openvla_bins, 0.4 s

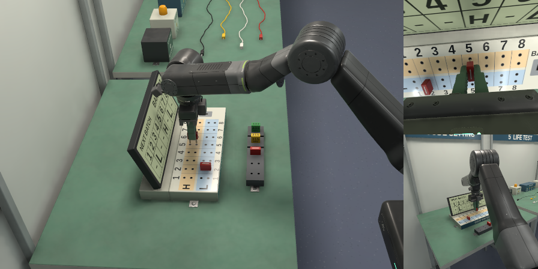R -27 -3 1366, 6 76 64, 9 -64 76, 11. Base. Camera 947, -7 -77 -64

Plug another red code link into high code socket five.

130 141 139 128 128 128 0 128 128 128
